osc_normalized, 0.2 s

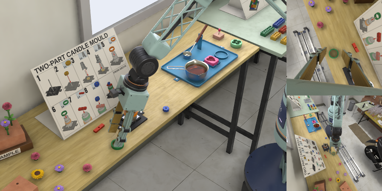R 864 385 61, 30 13 -95, 39 -92 0, 72. Camera 658 1598 1253, 6 -77 -63, -100 -8 0

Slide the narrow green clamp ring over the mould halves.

[0.001, -0.001, -0.111, 0.000, 0.000, 0.000, 0.28]
